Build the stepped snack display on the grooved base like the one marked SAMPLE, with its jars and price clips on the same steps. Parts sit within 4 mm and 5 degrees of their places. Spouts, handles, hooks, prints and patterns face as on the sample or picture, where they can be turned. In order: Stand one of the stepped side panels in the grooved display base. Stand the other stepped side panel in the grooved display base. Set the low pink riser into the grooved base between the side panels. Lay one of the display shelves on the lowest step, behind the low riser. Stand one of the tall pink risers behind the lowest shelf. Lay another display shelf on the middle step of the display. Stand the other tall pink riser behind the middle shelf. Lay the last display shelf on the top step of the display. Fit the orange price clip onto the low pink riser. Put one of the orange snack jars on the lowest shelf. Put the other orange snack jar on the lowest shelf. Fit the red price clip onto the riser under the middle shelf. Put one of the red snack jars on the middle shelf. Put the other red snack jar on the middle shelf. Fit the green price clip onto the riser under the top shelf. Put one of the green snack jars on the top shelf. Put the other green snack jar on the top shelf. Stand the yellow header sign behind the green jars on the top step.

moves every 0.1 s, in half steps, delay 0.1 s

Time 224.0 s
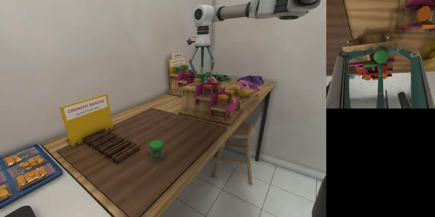C521 R550544485500600502595499530052t500468699i528517699m472516699e610473416

hold
hold
R498474495i501500501m500500501
R496450489t500497500i503502501m497502501
R483434464
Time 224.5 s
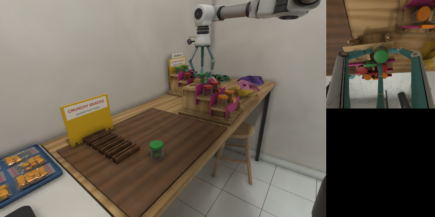C521 R550543485500600502595499530056t500465700i530517699m470517699e610473416

R468438433500496500500i502501500
R452464402500494500500
R440492384500492500500
R434518372498492499500
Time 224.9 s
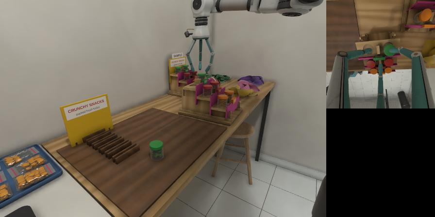C521 R545535475500600502595499532062t500463700i532519700m468518700e612470416

R433530370498492499500
R434534368498492499500
R434534368497492501500
R432534367497492501500
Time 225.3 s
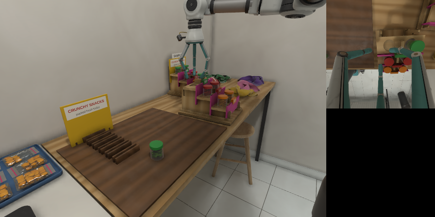C521 R534540455501600502593499536062t500463700i532519700m468518700e614472415

R432534367497492501500
R431536369497490501500e470512509
R433536370498490499500e463514510
R433534370498490499500
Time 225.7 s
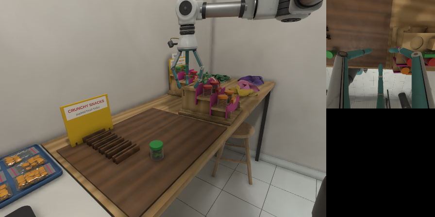C521 R523546434500600502591499541062t500463700i532519700m468518700e611475416

R433534370497492501500
R434534368497492501500
R434536368497492501500
R434534368500492500500
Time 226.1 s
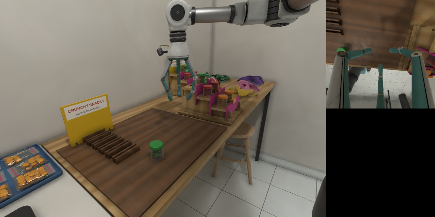C521 R513552413500600501589499545062t500463700i532519700m468518700e602478418

R433534370500492500500
R433534370500492500500
R433536370497492501500
R435538370497490501500e401536491
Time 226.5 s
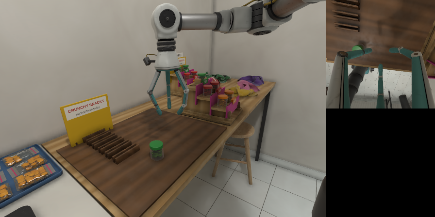C521 R502558393500600501587499549062t500463700i532519700m468518700e588484419

R436542378e403534487
R450546401500494500500e421530487
R465546432500496500500e447532485
R484534462
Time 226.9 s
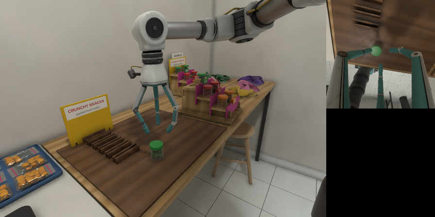C521 R492565375501600500585499552062t500463700i532519700m468518700e571490417

hold
R499504493
hold
hold
R501512498
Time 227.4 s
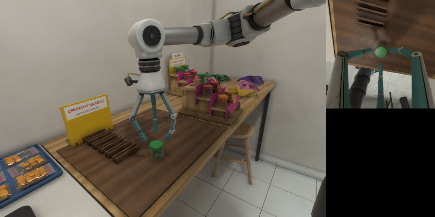C521 R491568372500600500585500553062t500463700i532519700m468518700e567493415

R501528498501500503500
R501538498
R502540496t500503500i497498500m503498500
R500536496t500505500i495497500m505497500
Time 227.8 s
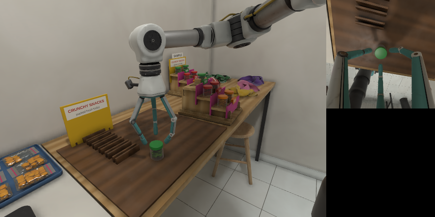C521 R491572372500600500585500553062t500463700i532519700m468518700e568494415

R500532496t500505500
R499522497t500506500i495497500m505497500
Rt500504499i495497499m505497499
R501502498t500509498i489493497m512493497
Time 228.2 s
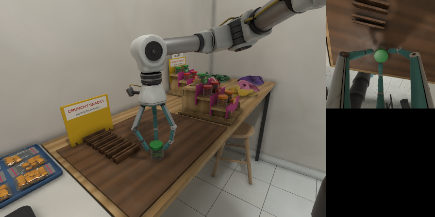C521 R491578371499600500585500553049t500469700i527516700m473515700e568497414

Rt500503499i497498499m503498499
Rt500507499i491496498m508496498
Rt500513497i484491495m516491495
Rt500516495i479488493m521488493
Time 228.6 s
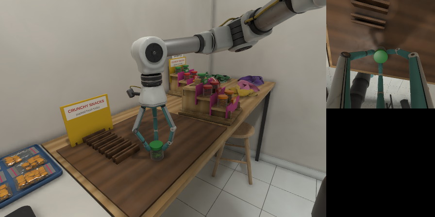C521 R491578371499600500585501553040t500473699i523513699m477513699e568497414

Rt500515496
hold
hold
R501474498m520489493
R501450503
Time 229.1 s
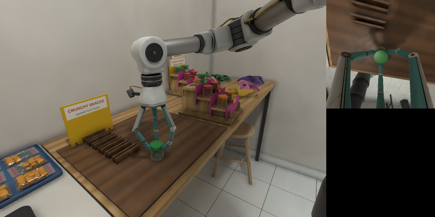C521 R491578372499600500585501553039t500475698i523514699m478513699e568497414

R508422517
R519408532
R531406559
R542410582
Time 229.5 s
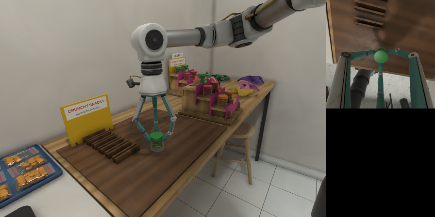C521 R492569374499600500585501553039t500475698i523514699m478513699e570493416

R551424601
R557436613
R561446619
R562452622
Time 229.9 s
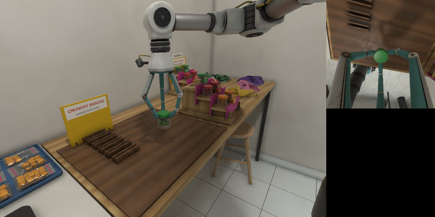C521 R499556389499600500585501553039t500475698i523514699m478513699e583485419

R561456623
R560456625501498498500
R560456625
R562456626
